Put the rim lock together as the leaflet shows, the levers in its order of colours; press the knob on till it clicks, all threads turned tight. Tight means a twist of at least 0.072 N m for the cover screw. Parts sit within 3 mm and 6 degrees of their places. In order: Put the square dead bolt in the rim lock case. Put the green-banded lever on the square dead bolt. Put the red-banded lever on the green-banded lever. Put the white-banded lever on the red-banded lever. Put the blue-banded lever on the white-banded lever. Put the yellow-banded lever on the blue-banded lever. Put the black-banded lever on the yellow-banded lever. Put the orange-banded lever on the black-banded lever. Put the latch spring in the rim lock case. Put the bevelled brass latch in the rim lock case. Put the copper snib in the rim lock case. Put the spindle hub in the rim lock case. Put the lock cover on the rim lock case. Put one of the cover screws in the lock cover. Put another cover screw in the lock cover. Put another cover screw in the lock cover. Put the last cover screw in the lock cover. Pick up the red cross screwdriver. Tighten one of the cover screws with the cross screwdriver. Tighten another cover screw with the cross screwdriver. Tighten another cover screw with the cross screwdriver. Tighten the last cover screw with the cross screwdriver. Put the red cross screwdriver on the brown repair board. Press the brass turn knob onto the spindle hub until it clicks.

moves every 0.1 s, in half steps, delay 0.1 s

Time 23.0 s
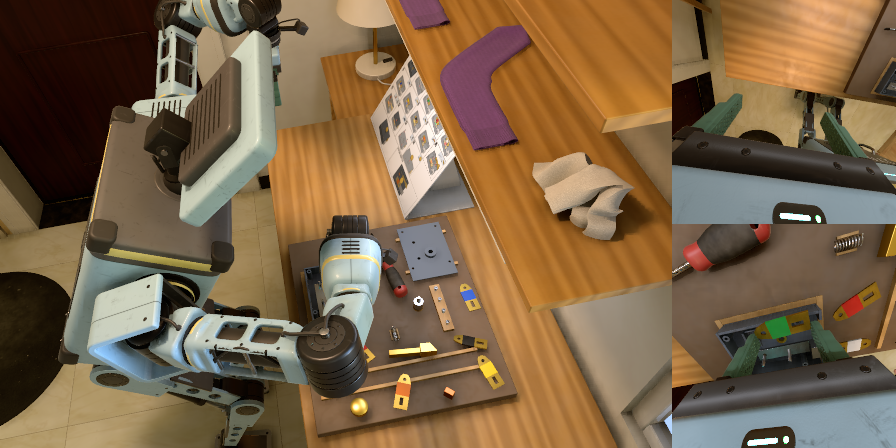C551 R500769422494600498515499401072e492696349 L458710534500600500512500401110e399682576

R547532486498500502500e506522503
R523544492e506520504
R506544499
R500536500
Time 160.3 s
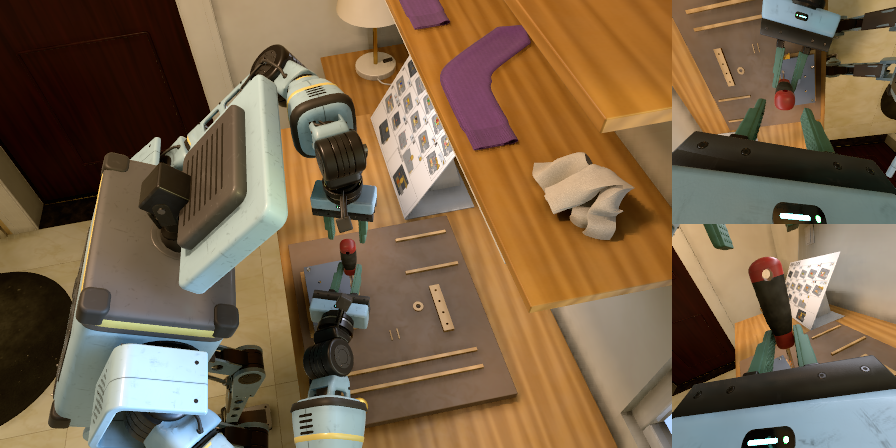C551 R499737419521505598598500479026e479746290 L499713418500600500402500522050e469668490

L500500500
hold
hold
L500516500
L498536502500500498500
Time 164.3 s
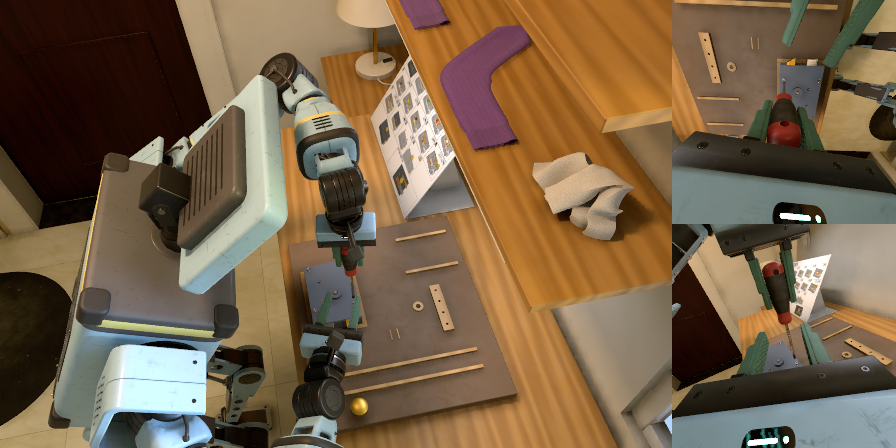C551 R495736399522505597598500478046e463733271 L499733418502600501400502496033e472673490

R497500490 L500500500500390502500e483468488
L500502500500388500500
L500502500500388500500e479466486
L500502500500388502500
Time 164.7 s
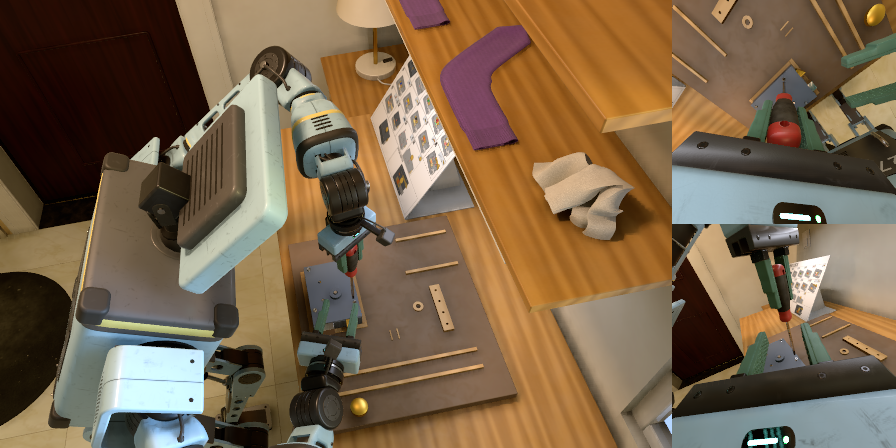C551 R494736396521505598598500479046e460730269 L499733418500600501435501424033e469667488

L502500498500388500500e476466482
L502502498500392500500
L500502500500404500500e502502504
L500500500498420500500e518526520
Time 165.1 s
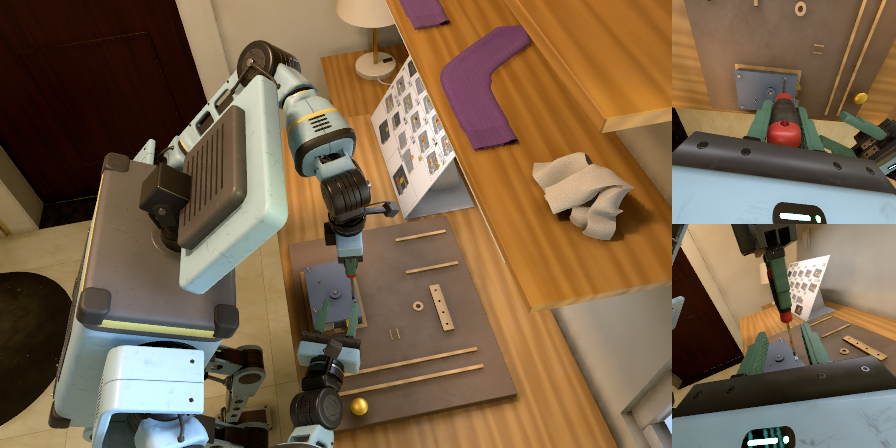C551 R494736396521505598598500479046e461730269 L499734417499600501513501401033e465660484

L502502502500442500500e518528518
L502502500500466500500
L500500498500484500500e504508504
L500498500
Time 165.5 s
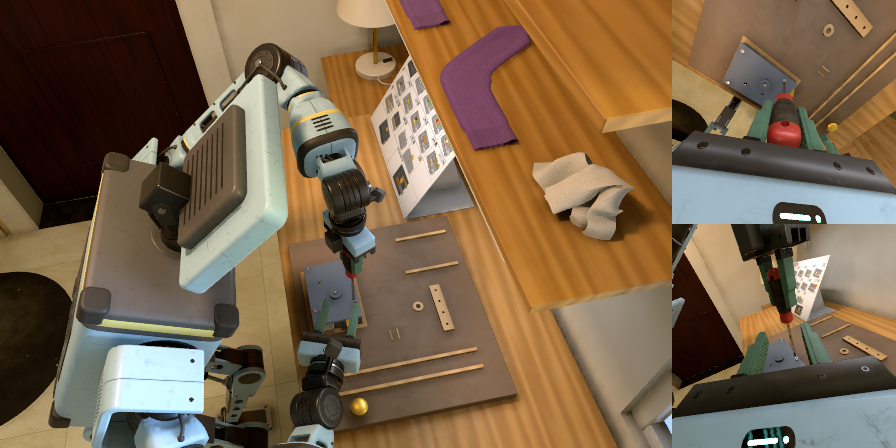C551 R494736396521505598598500479046e461730269 L500734418500600500555500416033e468664487

hold
hold
hold
L500506500
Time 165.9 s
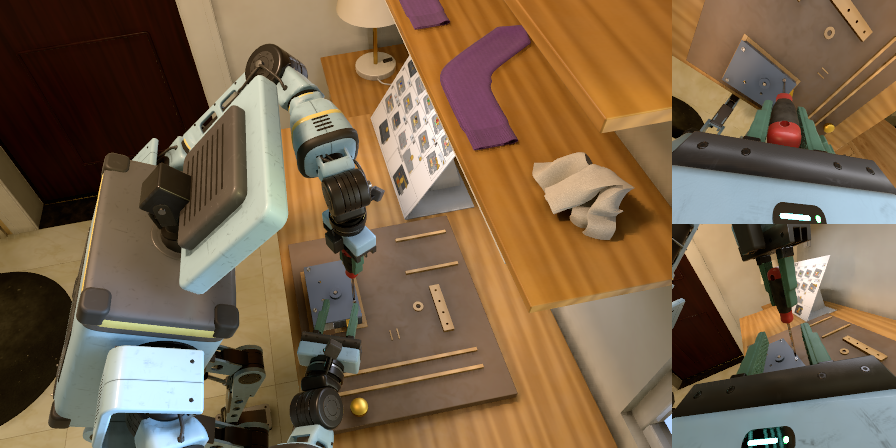C551 R494736396521505598598500479046e461730269 L500734418500600500557500418033e468665487

L500512500e510514505
L500512500e513520507
L500510500e511518507
L500508500e510516505
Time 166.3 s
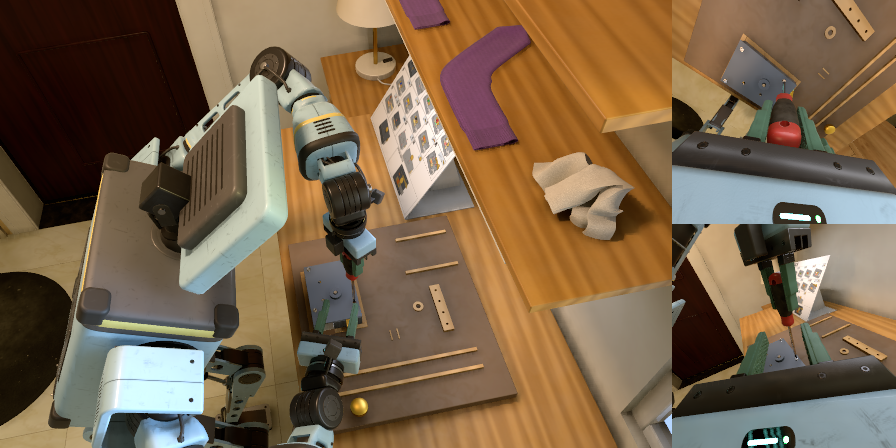C551 R494736396521505598598500479046e461730269 L500736418500600500557500418033e469668488

L500508500e510516505
Le506510505
hold
hold
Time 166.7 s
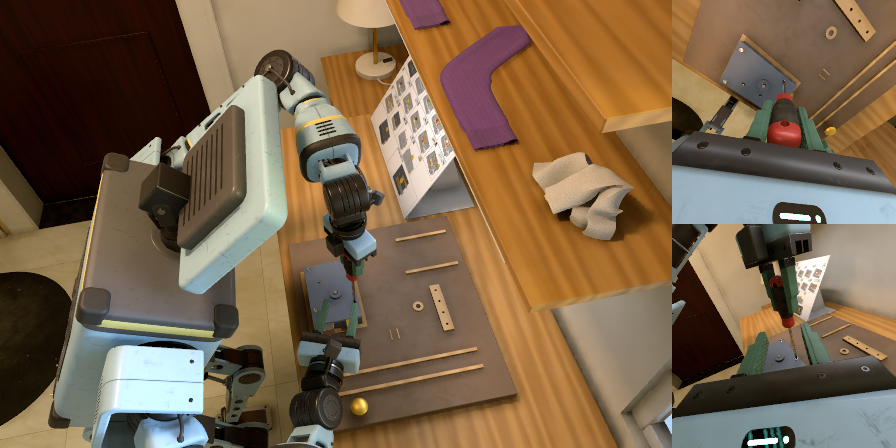C551 R494736396521505598598500479046e461730269 L500737418500600500557500418033e471670489

L500504500500536500500e517532510
L500506500500574500500
L500506500500598500500
L500506500500610500500
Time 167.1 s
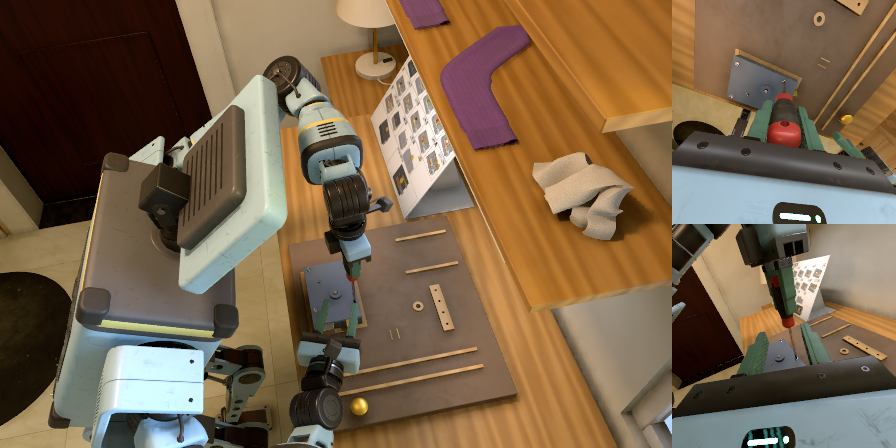C551 R494736396521505598598500479046e460730269 L500737418500600501524501403033e474675490

L500506500500616500500e514530505
L502506500500620500500
L502506500500620500500
L500506500500618500500e512530501
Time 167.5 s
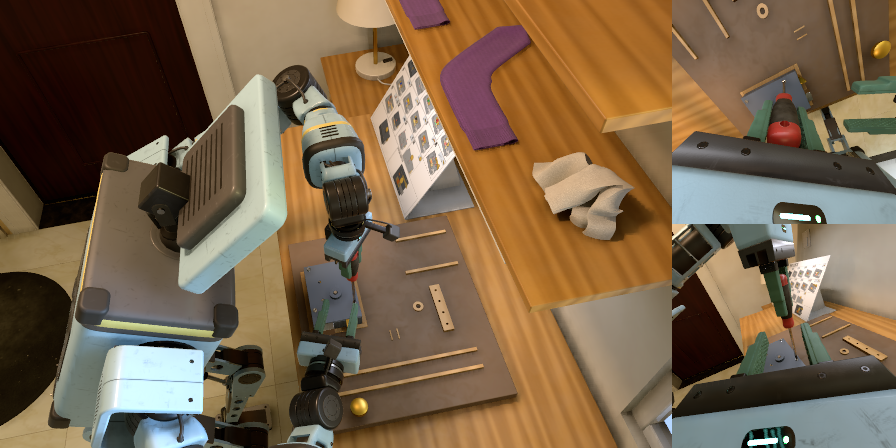C551 R494736396521505598598500479046e461730269 L500737417500600501440501420033e477682491

L500506500500612500500e504512502
L500506500502608500500
L500506500502608500500e506514499
L500506500502614500500
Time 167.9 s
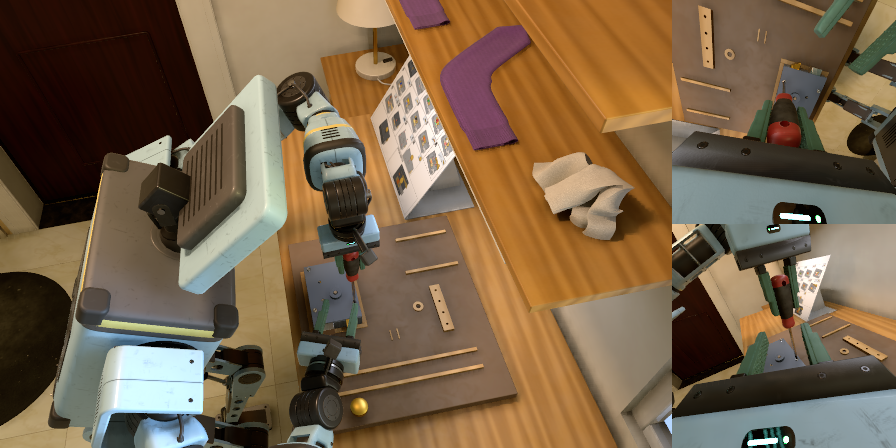C551 R494736396521505598598500479046e461730269 L500737417501600501400501490033e479687491

L500506500500618500500
L500506502500620500500e508524499
L500506502500620500500
L500506500502618500500e506520499
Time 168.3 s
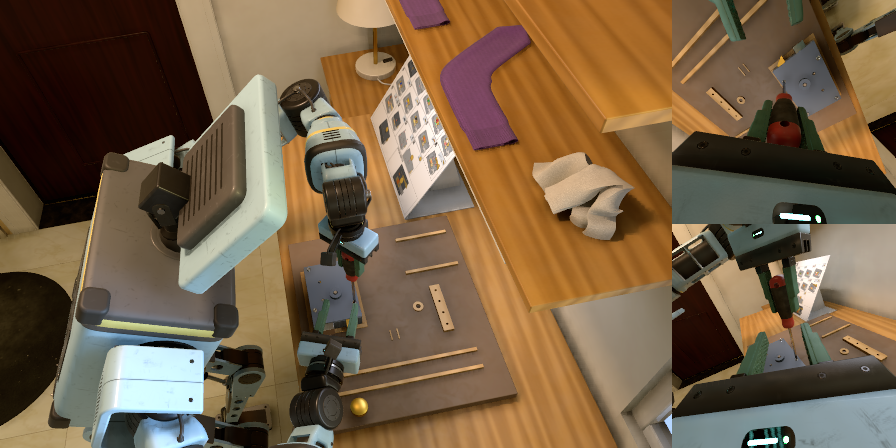C551 R494736396521505598598500479046e460730269 L500737417501600500429500571033e480691492

L500506500502618500500
L500506502502620500500
L500506502500620500500e506522499
L502506502500618500500
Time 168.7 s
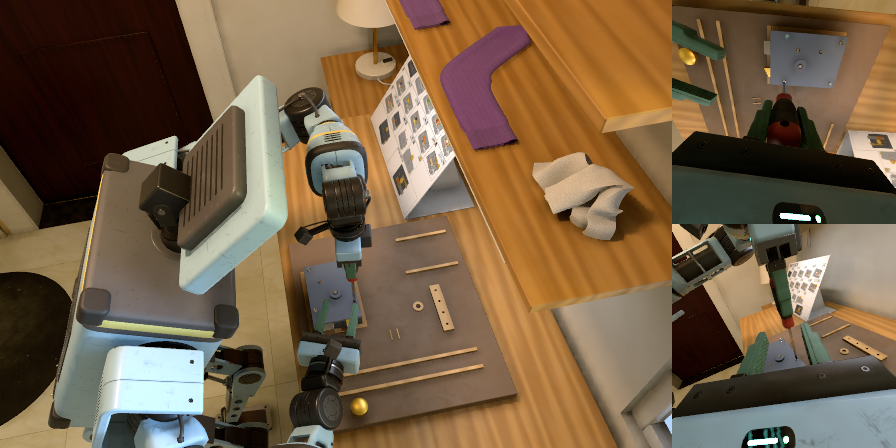C551 R494736396521505598598500479046e461730269 L499737417501600500511499599033e482696491

L502506502502618500500e504516496
R502502500500500502500 L502506500502618500500
L500506500502584500500
L500506502500536500500
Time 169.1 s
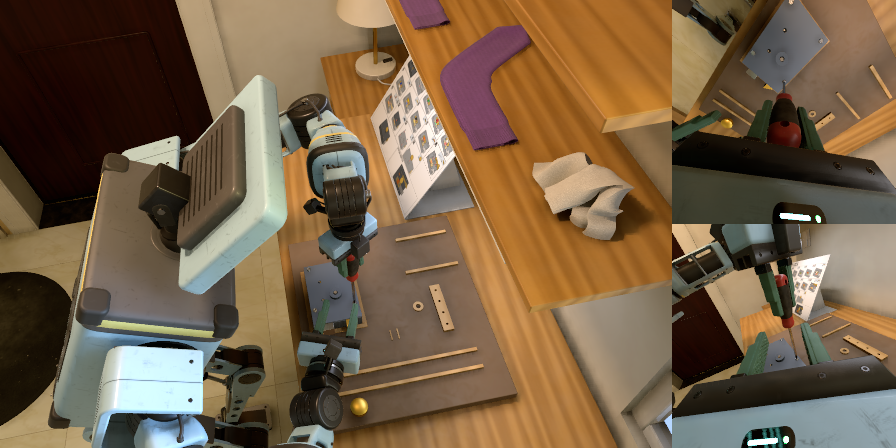C551 R494736396521505598598500479046e461730269 L500737417501600500582499557033e483700491

R500500500
hold
hold
L500500500
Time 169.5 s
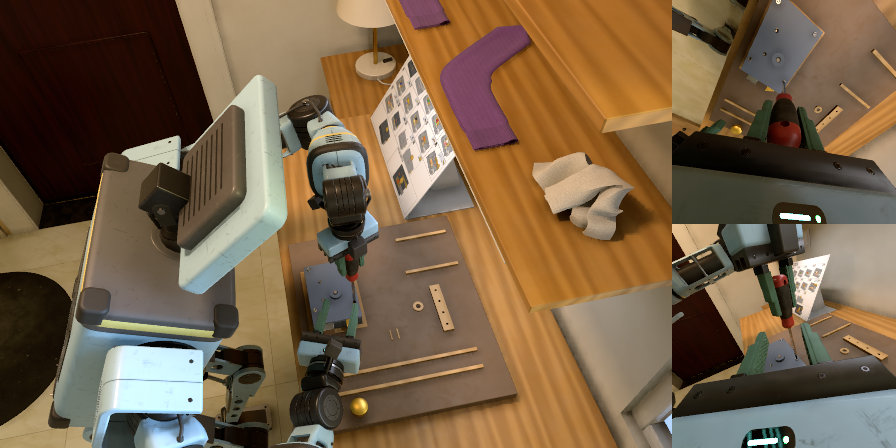C551 R494736396521505598598500479046e461729269 L499737418501600500586499551033e483701491

L500494498
L500492498502466500500e498484496
L500494498500418498500e496478500
L498498500500392498500
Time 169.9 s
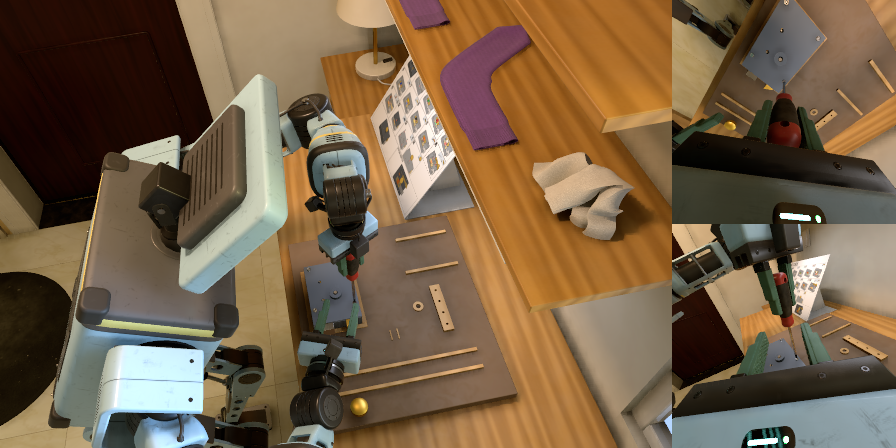C551 R494736396521505598598500479046e461729269 L500736417501600501575499566033e483700490

L500502500500386500500e494478503
L500500500498386500500
L500498500498386500500
L500498500500386500500e494478499
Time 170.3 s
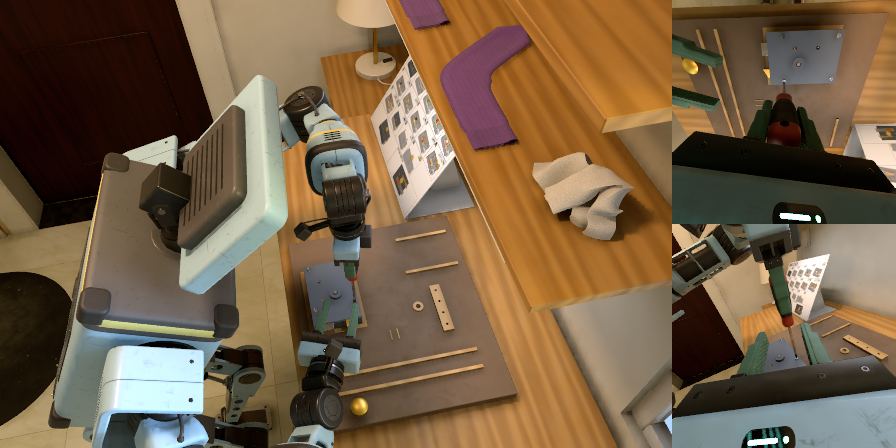C551 R494736396521505598598500479046e461730269 L499736417501600500499500600033e482695491

L500500500500384500500
L500498498500384500500e492474501
L500500500500384500500
L500500500500386500500
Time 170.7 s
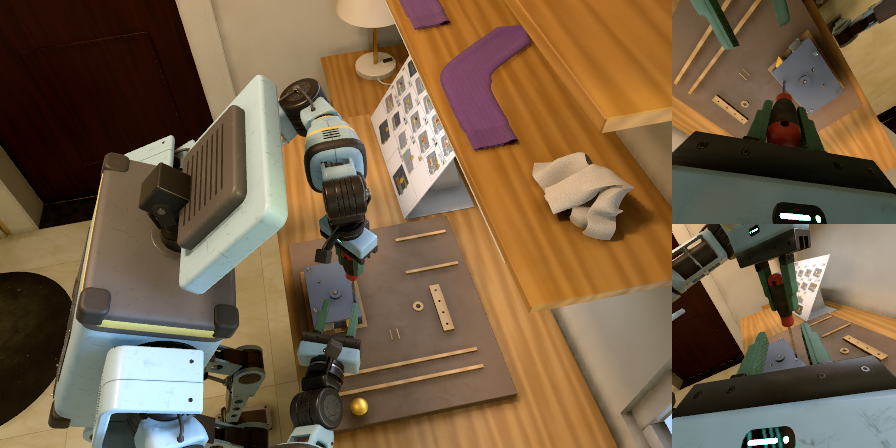C551 R494736396521505598598500479046e461729269 L500736417501600501422500563033e480691491

R500500500 L500500500500386500500e492478499
L502498500500386500500
L500498500500386500500e490474499
L500500500500384500500
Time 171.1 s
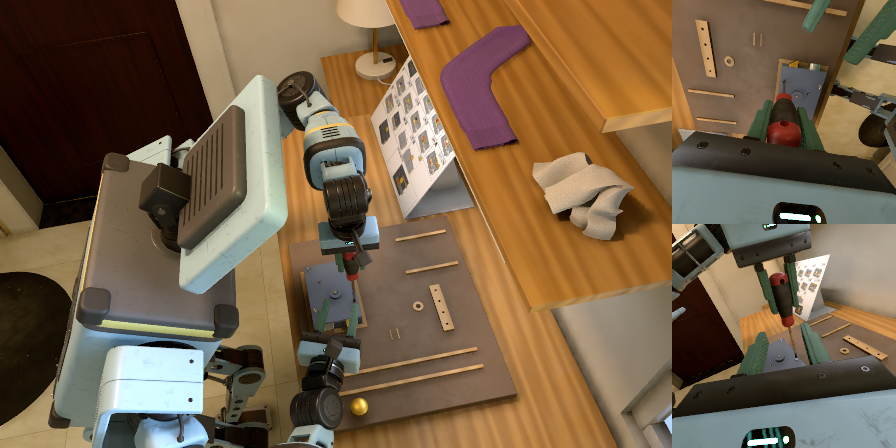C551 R494736396521505598598500479046e461729269 L500736417500600501402501482033e478686491

L500500500500384500500e486468499
L502500500500386500500
L500498502500386500500
L500500502500384500500e484470498
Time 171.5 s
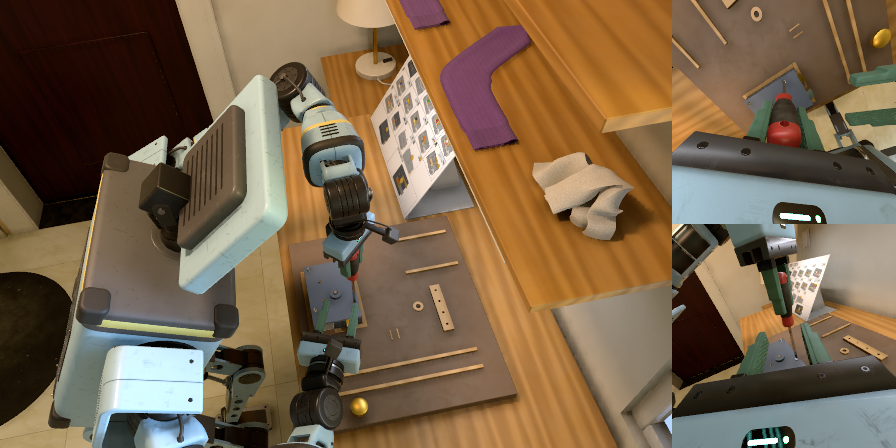C551 R494736396521505598598500479046e461729269 L500736417500600501451501413033e476680490

L500498500500384498500
L500498500500384498500
L500498500498388498500e482468494
L500504502498420500500
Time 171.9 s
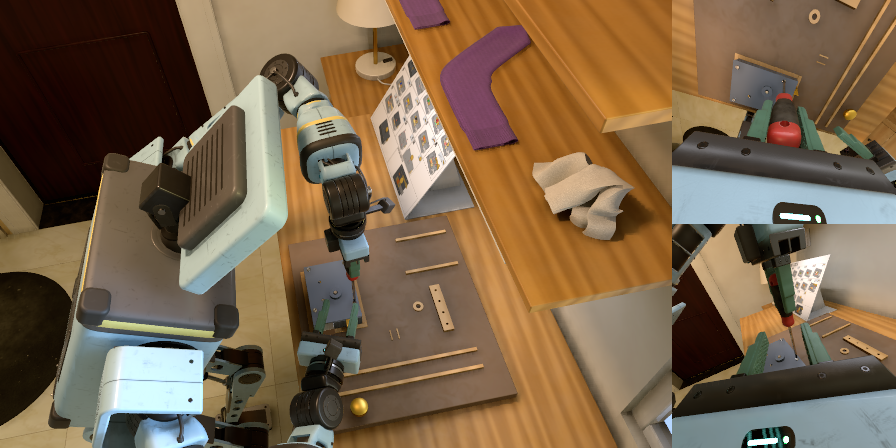C551 R494736396521505598598500479046e461729269 L500736418500600501536501407033e473673489

L500510500500466500500
L500510500e508512503
Le506510503
hold
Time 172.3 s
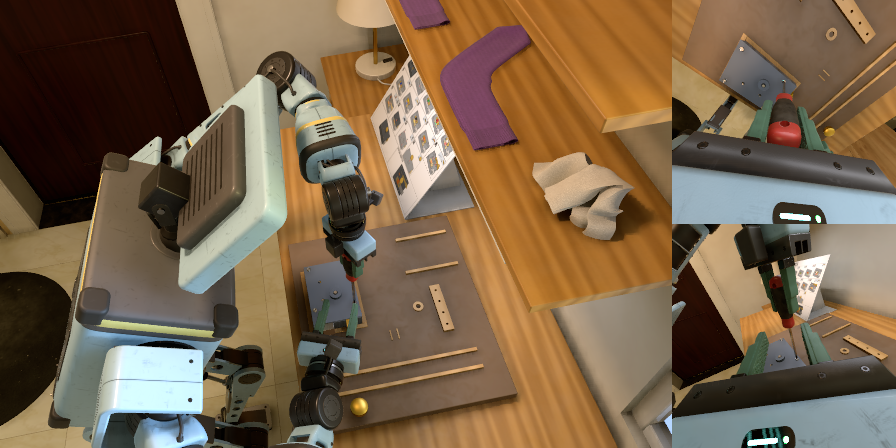C551 R494736396521505598598500479046e461729269 L500737417500600501558500419033e472671489

hold
L500506500500536500500
L502506500500574500500
L502506500500600500500e515530508
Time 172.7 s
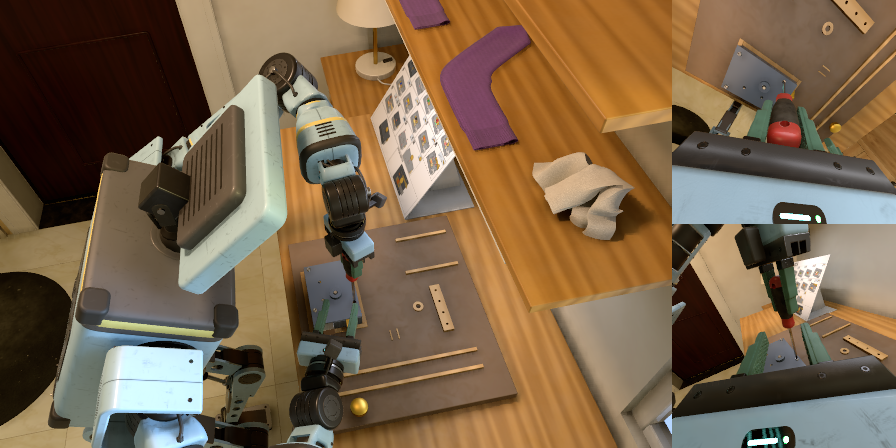C551 R494736396521505598598500479046e461729269 L500737417501600501543500410033e472673489

L502506500500614502500
L500506500500618500500e513530507
L500506500500618500500
L500506500500620500500e514532503
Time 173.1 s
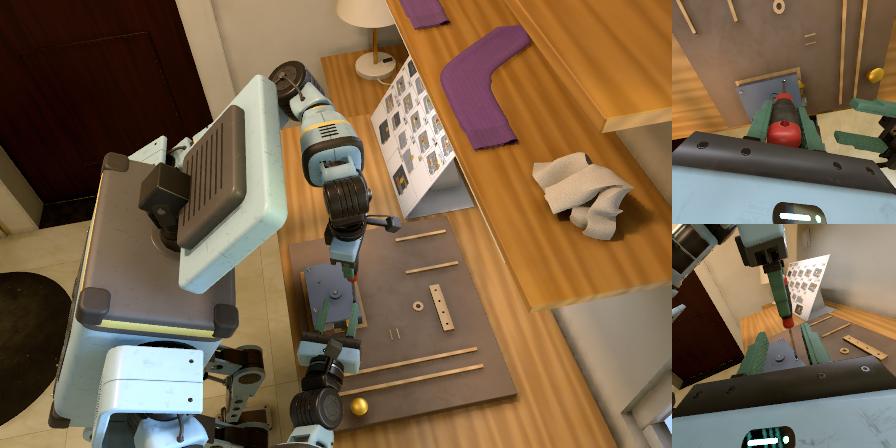C551 R494736396521505598598500479046e461729269 L500737417500600501462501408033e476679491

L500506500500622500500
L500506500500622500500e512530503
L500506500500620502500
L500506500500620502500e510526499
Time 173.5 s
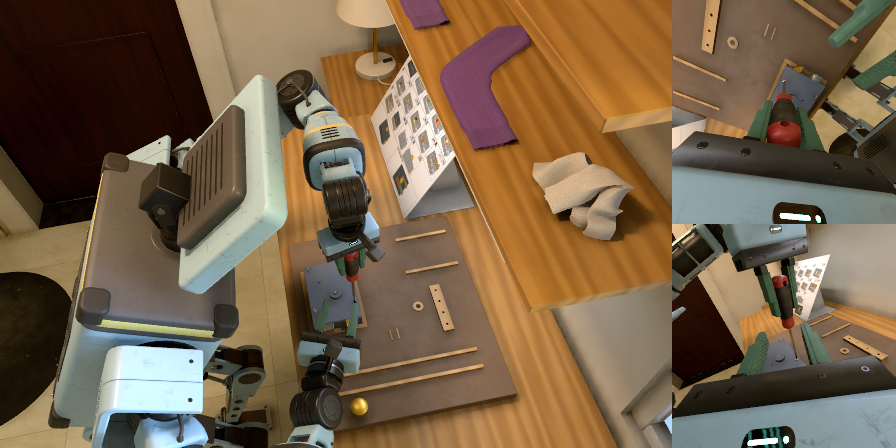C551 R494736396521505598598500479046e461729269 L500737417501600501404501472033e478685491

L500506500500620500500
L500506500500622500500
L500506500500620500500e508524499
L500506500500620500500
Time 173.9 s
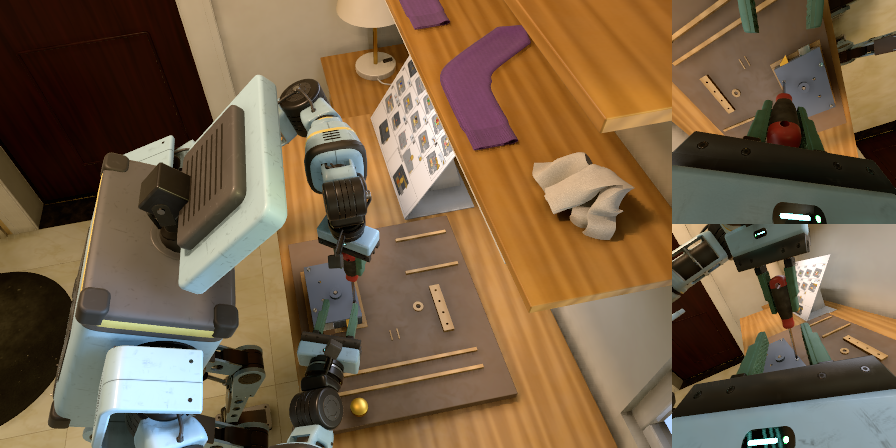C551 R494736396521505598598500479046e461729269 L500737417501600501418500558033e480691491

L500506500500622500500
L500506500500620500500e506522499
L500506500500620500500
L500506500500622500500
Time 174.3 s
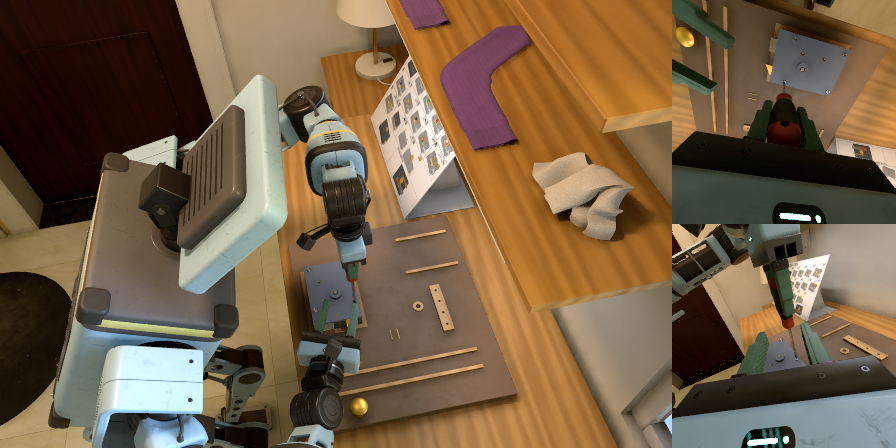C551 R494736396521505598598500479046e461729269 L499737417501600501494499600033e481695491

L500506500500622500500e504518500
L502506500500620500500
L502504500500612500500
L502498500500570500500
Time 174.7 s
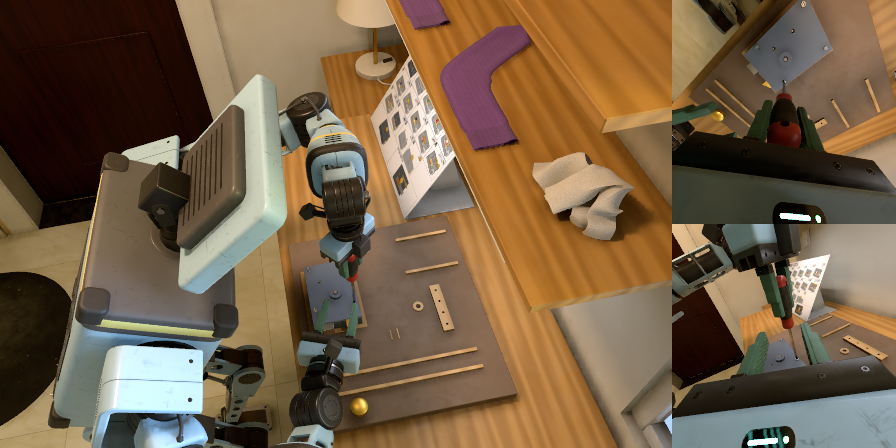C551 R494736396521505598598500479046e461729269 L499737417501600501574499568033e483699491

L500494500500518500500
L500492500498458500500e496484504
L500496500498410500500e487452505
L500498500500390500500
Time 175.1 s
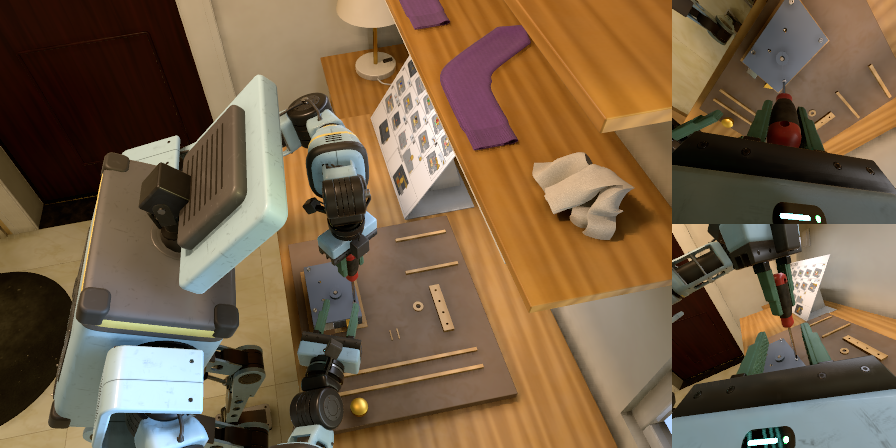C551 R494736396521505598598500479046e461729269 L499736417501600500571499571033e483699491

L500498500500386500500e490466503
L500500500500386500500
L500500500500386500500
L500500500500386500500e492476499
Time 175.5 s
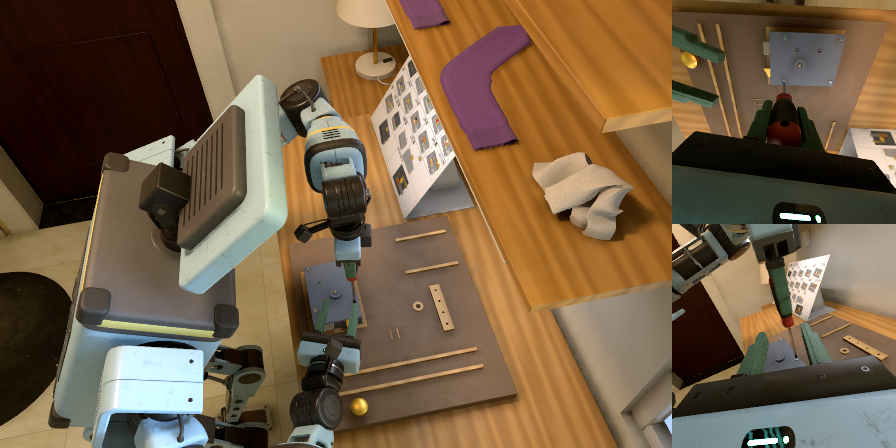C551 R494736396521505598598500479046e461729269 L499736417501600501492499600033e480691491

L500500500500384500500
L500498500500384500500
L500498500500386500500
L500500500500390500500
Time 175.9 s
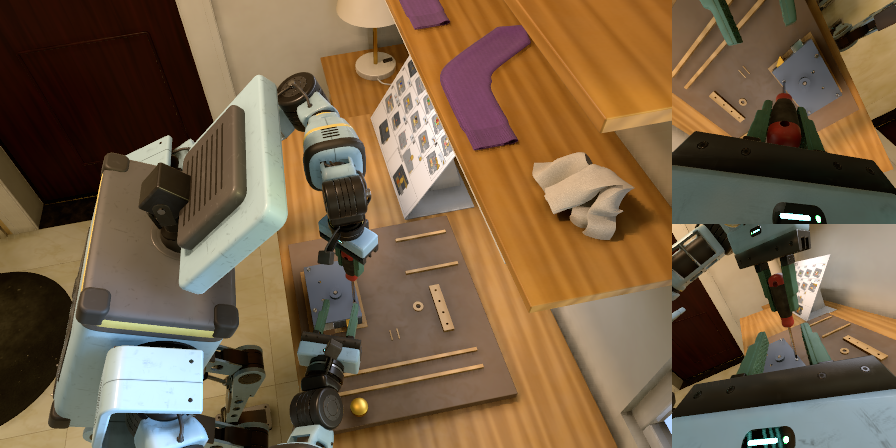C551 R494736396521505598598500479046e461729269 L500736417501600501419500558033e479687491

L502500500500394500500
L502500500500392500500e490476497
L500498500500388500500
L500498500500386500500e488472497
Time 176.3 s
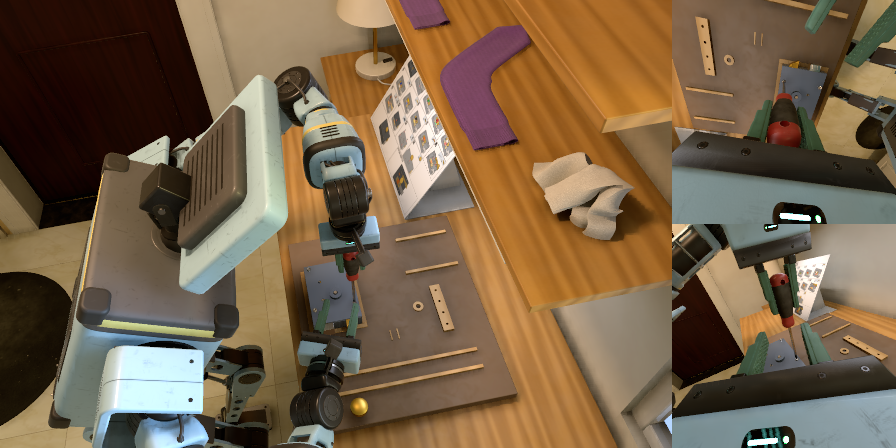C551 R494736396521505598598500479046e461729269 L500736417500600501402501479033e477683491

L500500500500386500500
L500500500500384500500e484468494
L500500500500384500500
L500498502500386498500
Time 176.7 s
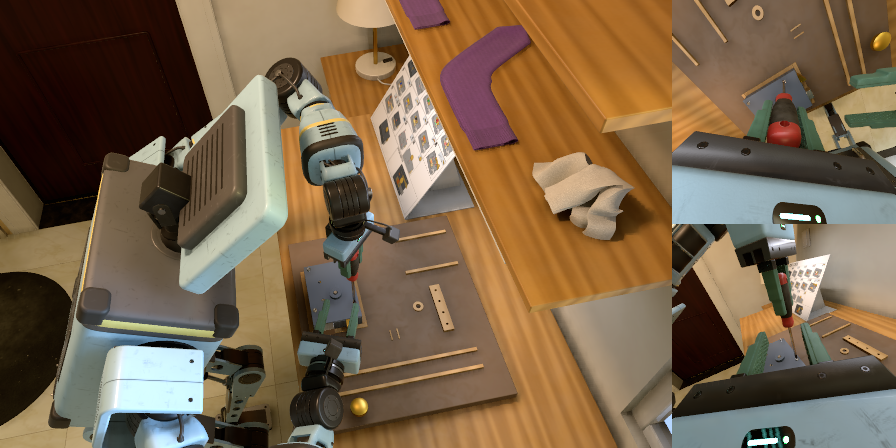C551 R494736396521505598598500479046e461729269 L500736417500600501453501412033e474676490

L500498502500386498500e480464494
L500498500498386500500
L500500500498388500500e481466490
L500506500500424500500
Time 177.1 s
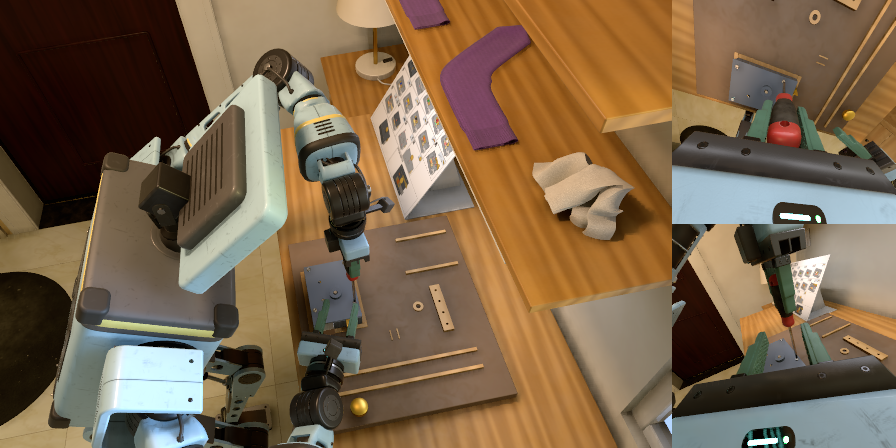C551 R494736396521505598598500479046e461729269 L500736418500600500546500411033e470668488

L500510500500470500500e502504500
Le508514505
hold
hold
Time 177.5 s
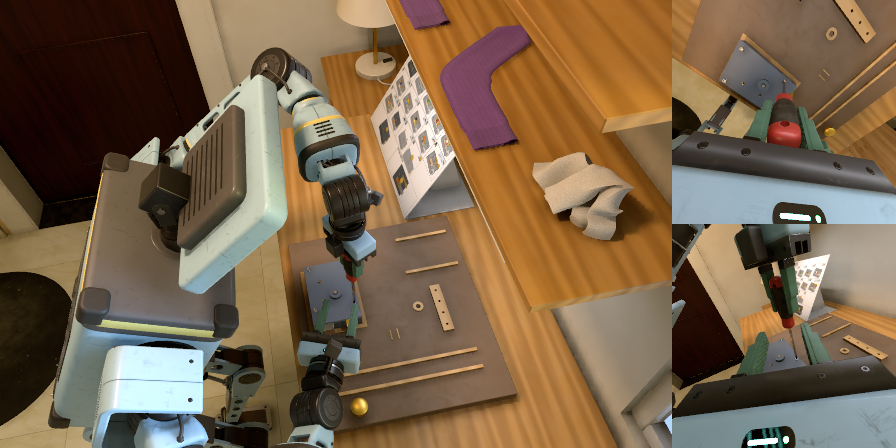C551 R494736396521505598598500479046e461729269 L500737418500600500558500419033e470668488

L500504500
L500504500500502500500
L500506500500530500500e517530510
L500506500500564500500
L502506500500592500500
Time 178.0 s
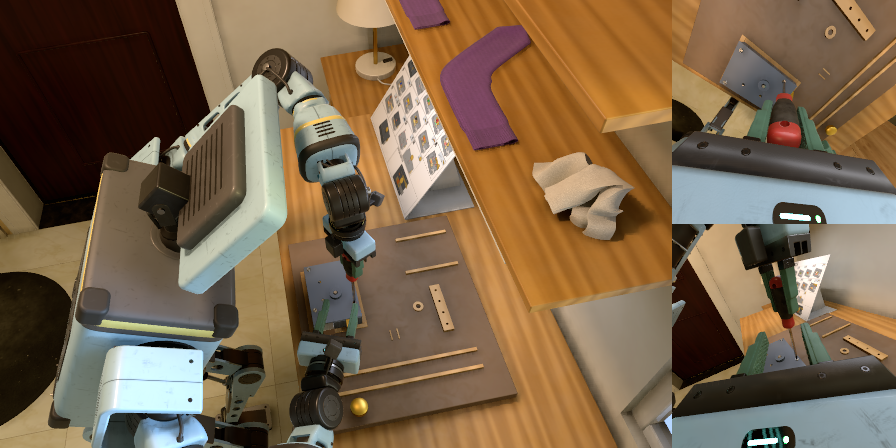C551 R494736396521505598598500479046e461729269 L500737417501600501551500414033e471670488

L502506500500610502500
L502506500500618502500e517536508
L500506500500620500500
L500506500500620500500e514532505
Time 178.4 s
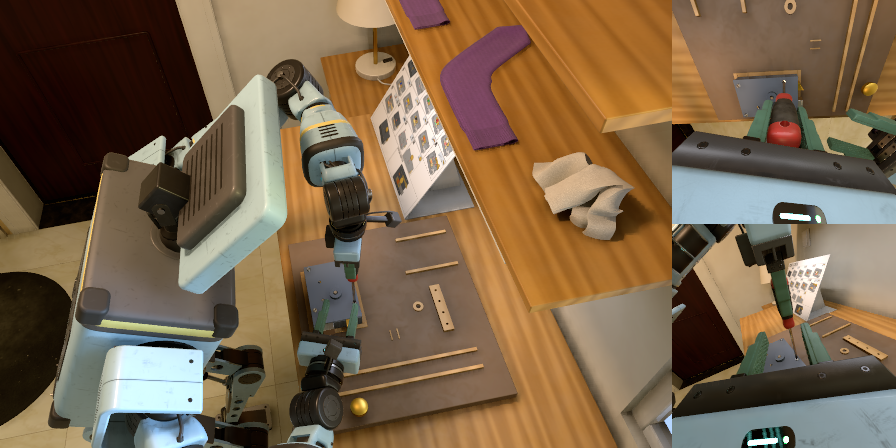C551 R494736396521505598598500479046e461729269 L500737417500600501477501403033e475678490

L500506500500622500500
L500506500500616502500e512530503
L500506500500608502500e508520501
L500506500500610500500e504512502
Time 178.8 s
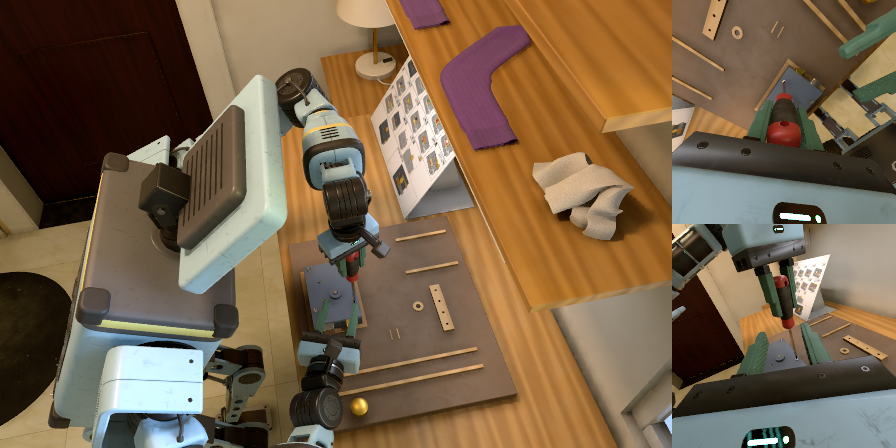C551 R494736396521505598598500479046e461729269 L500737417500600501410501456033e478684491

L500506500500616500500
L500506500500620500500e508522503
L500506500500620502500
L500506500500620500500
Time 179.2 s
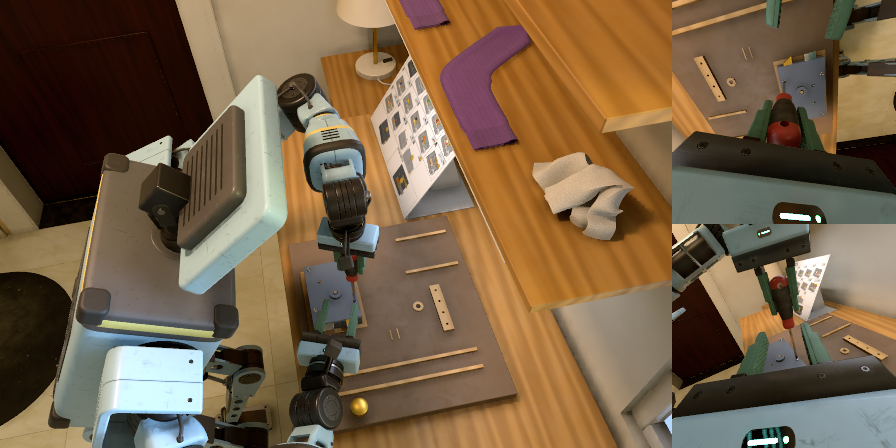C551 R494736396521505598598500479046e461729269 L500737417501600501408500538033e479688491

L500506500500620500500e508526503
L500506500500620500500
L500506500500620500500e506522501
L500506500500622502500
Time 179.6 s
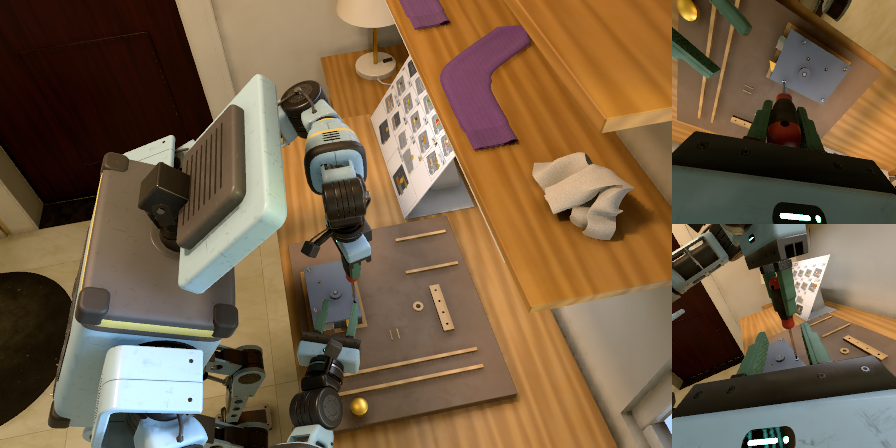C551 R494736396521505598598500479046e461729269 L499737417501600501472499596033e481693491

L502506500500622502500
L500506502500620502500e506526501
L500506502500620500500
L500502500500594500500e502512504
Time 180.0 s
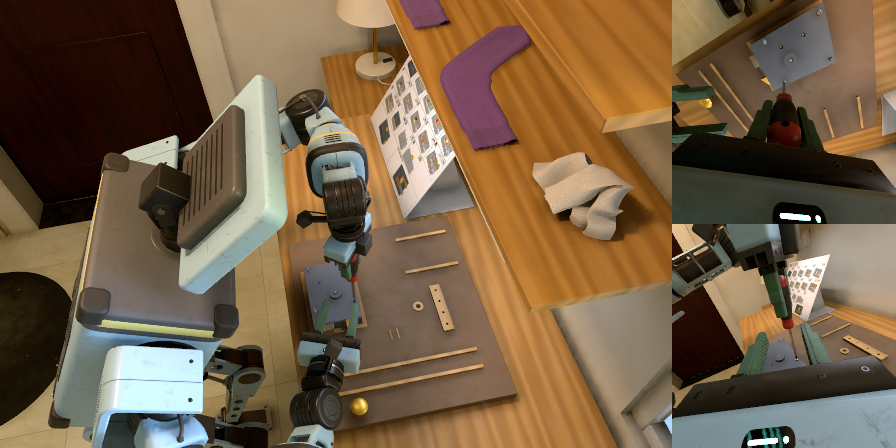C551 R494736396521505598598500479046e461729269 L499737417501600501558499582033e482698491

L502496500500546502500
L502492500500488502500
L500494500500430500500
L500496500500396498500e494478503
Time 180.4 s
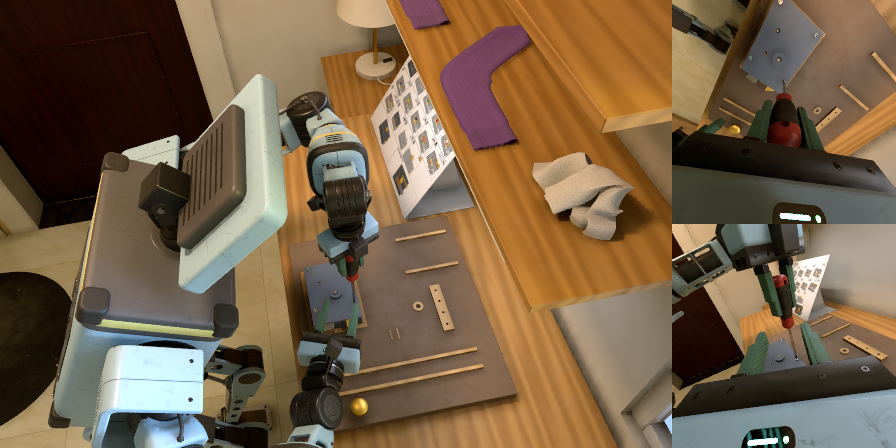C551 R494736396521505598598500479046e461729269 L500737417500600500582499557033e482698491

L500500500500386498500
L500500500500384500500
L500500500498386500500e494478499
L500498500500386500500
